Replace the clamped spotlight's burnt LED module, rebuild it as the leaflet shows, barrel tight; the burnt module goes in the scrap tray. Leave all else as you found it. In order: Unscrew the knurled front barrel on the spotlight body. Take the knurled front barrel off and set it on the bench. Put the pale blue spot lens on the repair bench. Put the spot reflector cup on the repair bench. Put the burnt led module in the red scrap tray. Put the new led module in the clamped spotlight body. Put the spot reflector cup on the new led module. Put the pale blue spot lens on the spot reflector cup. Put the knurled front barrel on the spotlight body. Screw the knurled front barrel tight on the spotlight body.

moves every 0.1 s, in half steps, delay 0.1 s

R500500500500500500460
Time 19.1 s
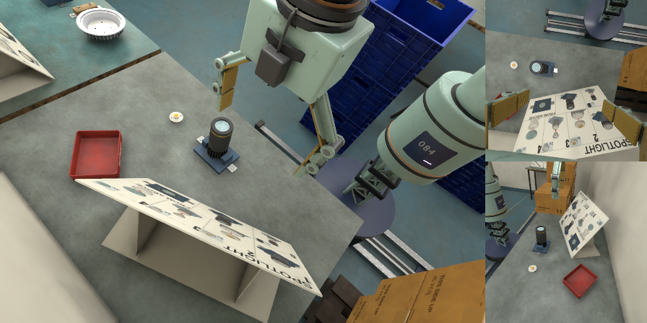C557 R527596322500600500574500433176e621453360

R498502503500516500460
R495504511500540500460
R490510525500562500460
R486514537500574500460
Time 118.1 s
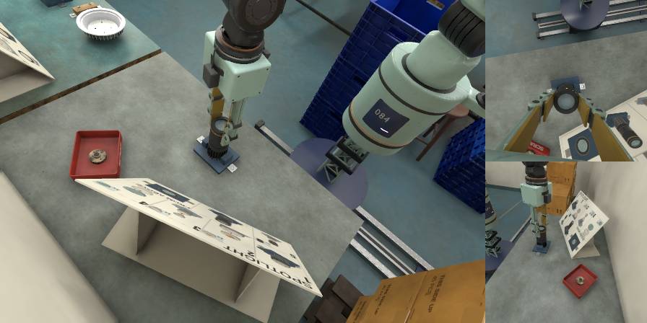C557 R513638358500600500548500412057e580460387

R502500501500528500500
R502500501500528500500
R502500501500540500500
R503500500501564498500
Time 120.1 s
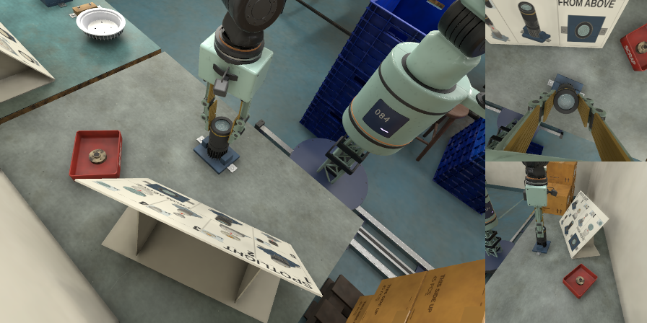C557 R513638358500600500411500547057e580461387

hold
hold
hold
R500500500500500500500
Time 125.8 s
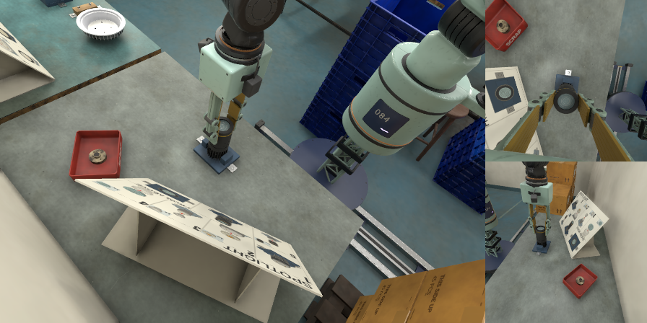C557 R513638358500600500574500568058e580461387

R500500500500582500500
R500500500500584500500
R500500500500584500500
R500500503500584500500
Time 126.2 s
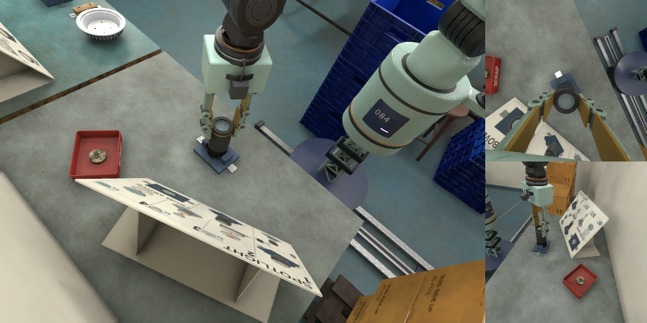C557 R513638358500600500599500514058e580461387

R502500501500584500500
R502500501500582500500
R502500501500584500500
R502500501500586500500
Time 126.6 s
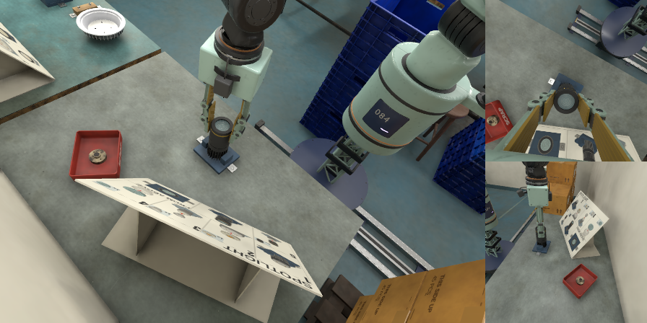C557 R513638358500600500590500456058e579461387

R502500501500586500500
R502500501500586500500
R502500501501586498500
R502500501501586498500
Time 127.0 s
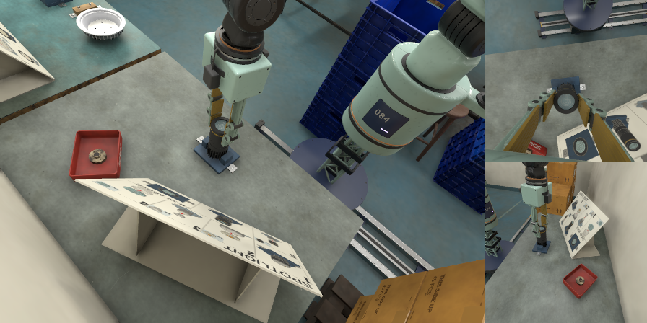C557 R513638358500600500547500412058e580461387

R502500501500588500500
R503500500500588500500
R503500500500588500500
R503500500500586497500
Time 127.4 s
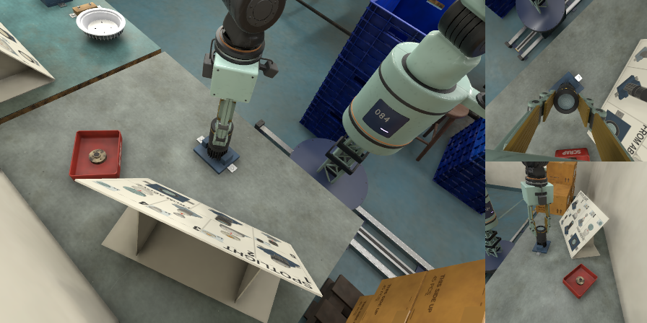C557 R512638358499600500486500401058e580461386

R503500500498586499500
R503500500500586500500
R503500500500588500500
R501500498498586499500
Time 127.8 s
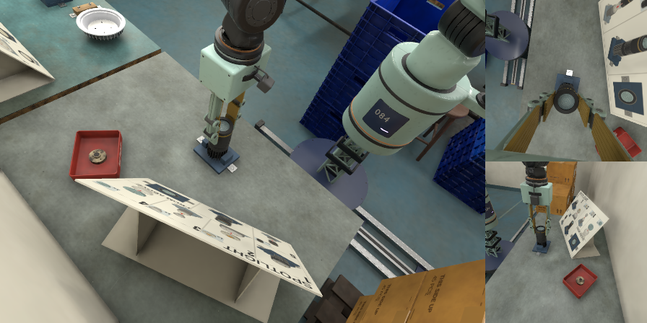C557 R513638358499600501431500428058e579461386

R501500498498586499500
R501500498498586499500
R501500498500586500500
R501500498500586500500
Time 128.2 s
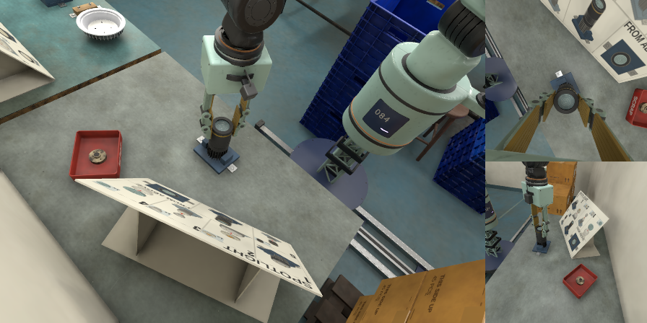C557 R513638358500600500403500475058e579461387

R501500498500588500500
R501500498500588500500
R501500498497574500500
R501500498499556502510
